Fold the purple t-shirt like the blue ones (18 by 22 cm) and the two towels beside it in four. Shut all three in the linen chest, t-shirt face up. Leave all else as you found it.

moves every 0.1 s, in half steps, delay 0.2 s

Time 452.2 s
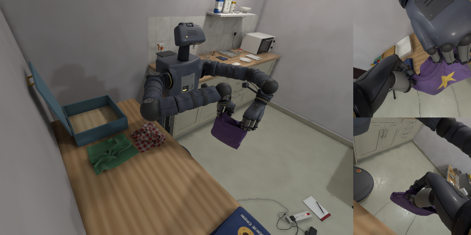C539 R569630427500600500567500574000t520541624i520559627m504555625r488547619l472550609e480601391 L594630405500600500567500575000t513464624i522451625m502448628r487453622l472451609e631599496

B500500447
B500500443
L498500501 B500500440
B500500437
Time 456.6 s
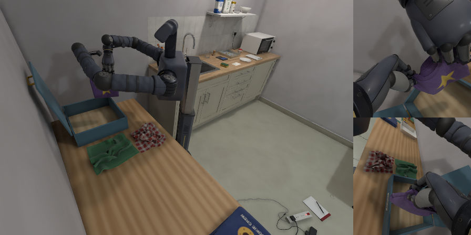C539 R400630531500600500521500402001t515542623i521558627m504557625r488547619l472550609e422601624 L368630523500600500522500402000t514463624i522450626m502448628r487453622l472451609e420599440

R502498499
hold
hold
hold
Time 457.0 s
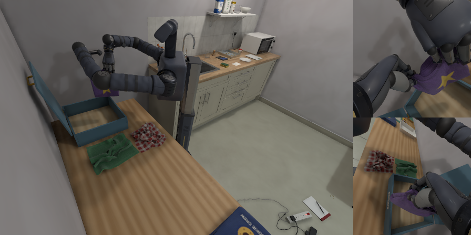C539 R400630533500600500520500402001t515542623i521558627m504557625r488547619l472550609e424601626 L368630526500600500520500402000t514463624i522450626m502448628r487453622l472451609e419599442

R500500500
R496500495500498500500 L499500490500498500500
R494500490500496500500 L499500480500496500500
R491500481500492500500 L497500469500492500500
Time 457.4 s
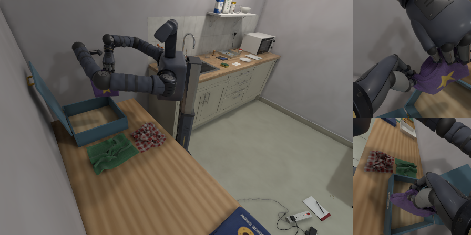C539 R400630533500600500521500402001t515542623i521558627m504557625r488547619l472550609e423601625 L368630525500600500521500402000t514463624i522450626m502448628r487453622l472451609e419599441

R489500475500490500500 L494500460499490498500
R486500475500490500500 L495500457499488498500
R486500475500488500500 L496500459500488500500
R489500475499488498500 L497500457498488501500
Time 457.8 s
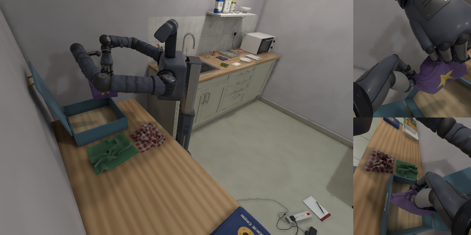C539 R397630529500600500527500404001t515542623i521558627m504557625r488547619l472550609e421601621 L367630518500600500527500404000t514463624i522450626m502448628r487453622l472451609e420599437

R491500474497490500500 L499500459497490500500
R492500472498490501500 L499500459499490498500e515494471
R492500472500488500500 L499500459499488498500e516494470
R494502471500488500500 L499500456500488500500e516494470
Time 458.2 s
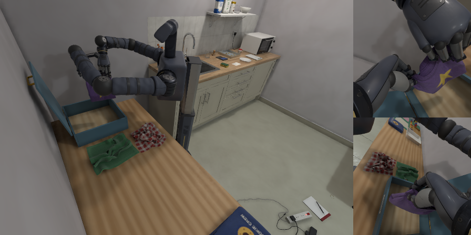C539 R395630523501600499535498406000t515542623i521558627m504557625r488547619l472550609e417602614 L366630509500600499535499406000t514463624i522450626m502448628r487453622l472451609e423600430

R494502468498488501500 L499500456500488500500e518500469
R494502468498488501500 L500502457499488498500e518500471
R495502470500488500500 L502504459499488498500
R498502470499488498500 L502502459497488500500
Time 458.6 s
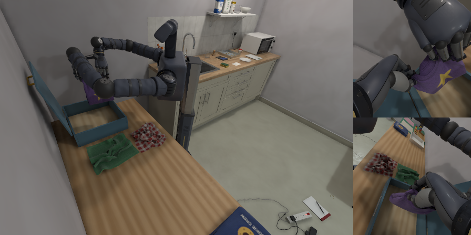C539 R393631516501600498544498410000t516542623i521558627m504557625r488547619l472550609e413602606 L366630499501600499544499410000t514463624i522450626m502448628r487453622l472451609e427599423

R497502469499488498500 L502502459497488500500
R498502467500486500500e491498463 L503502458500486500500
R500502466500486500500e493494461 L503504458500486500500
R501502467500488500500 L505504456499488498500
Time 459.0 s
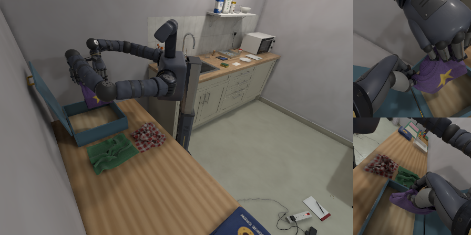C539 R392631508502600498554497416000t516542623i521558627m504557625r488547619l472550609e410602595 L366631489501600498554498416000t513463624i522450626m502448628r487453622l472451609e433599415

R501504467498488501500 L506502458499488498500
R501504467497486500500 L506502461497486500500
R502504466499488498500 L506506461497488500500
R504508465 L507510459499494498500
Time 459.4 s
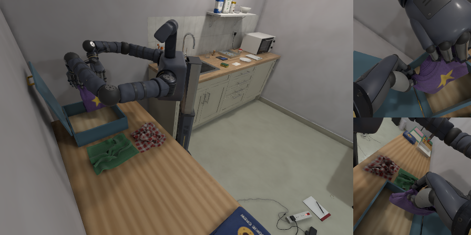C539 R392632501502600497562497422000t516542623i521558627m504557625r488547619l472550609e409603586 L367632479502600497562496422000t513463624i522450626m502448628r487453622l472451609e437600409

R505514466499498498500 L508514461499498498500
R508520467 L508518464499500498500e518504481
R509522468497500500500 L507522468497500497500
R508522472497500500500 L506520474
